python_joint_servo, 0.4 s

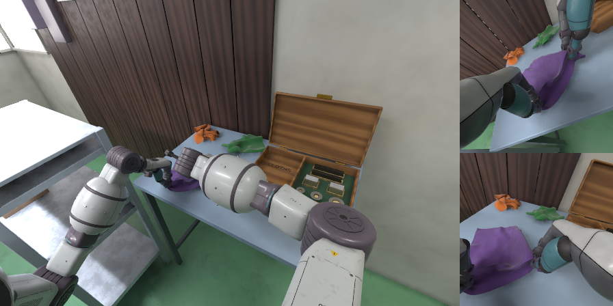R joints 98 7 -90 92 -145 73 -77, 720 280 920, 3 33 -95, 100 -9 0, 0, tips 21 47 154, 30 63 155, 6 60 153. L joints 30 28 12 117 27 -89 8, 639 427 885, 1 -1 -100, -100 -9 -1, 0, tips 21 -52 153, 30 -61 155, 4 -58 153. Torso joints 475. Base. Camera 239 -205 1554, 65 45 -61, 52 -85 -8
right.servo_j([1.703, 0.129, -1.579, 1.602, -2.527, 1.280, -1.342])
right.gripper.move(0.000)
right.move_thumb(0.021, 0.047, 0.154)
right.move_index(0.030, 0.063, 0.155)
right.move_middle(0.006, 0.060, 0.153)
left.servo_j([0.528, 0.495, 0.209, 2.050, 0.479, -1.557, 0.135])
left.gripper.move(0.000)
left.move_thumb(0.021, -0.052, 0.153)
left.move_index(0.030, -0.061, 0.155)
left.move_middle(0.004, -0.058, 0.153)
torso.move(0.475)
base.move(0.000, 0.000, 0.000)

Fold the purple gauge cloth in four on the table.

right.servo_j([1.763, 0.163, -1.568, 1.687, -2.499, 1.368, -1.345])
right.move_thumb(0.025, 0.085, 0.137)
right.move_index(0.028, 0.037, 0.143)
right.move_middle(0.007, 0.052, 0.149)
left.servo_j([0.598, 0.511, 0.208, 2.084, 0.528, -1.620, 0.148])
left.move_thumb(0.026, -0.088, 0.136)
left.move_index(0.028, -0.037, 0.143)
left.move_middle(0.007, -0.049, 0.148)
